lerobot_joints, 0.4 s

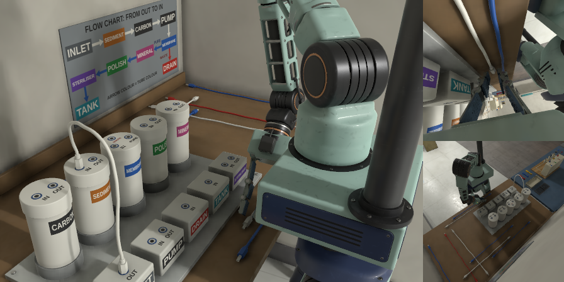R joints 42 57 -12 132 51 47 -18, 194 -48 23, -3 72 -69, -100 -3 1, 22. Torso joints 433. Base. Camera -107 682 626, 43 -77 -48, -87 -49 1
{"j1.pos": 42.3, "j2.pos": 57.2, "j3.pos": -12.4, "j4.pos": 132.0, "j5.pos": 50.7, "j6.pos": 47.2, "j7.pos": -18.0, "grip.pos": 16, "t1.pos": 433.5, "forward.pos": 0.0, "left.pos": 0.0, "turn_left.pos": 0.0}

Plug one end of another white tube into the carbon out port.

{"j1.pos": 42.7, "j2.pos": 59.5, "j3.pos": -11.5, "j4.pos": 130.7, "j5.pos": 51.7, "j6.pos": 46.0, "j7.pos": -18.8, "grip.pos": 16, "t1.pos": 433.5, "forward.pos": 0.0, "left.pos": 0.0, "turn_left.pos": 0.0}
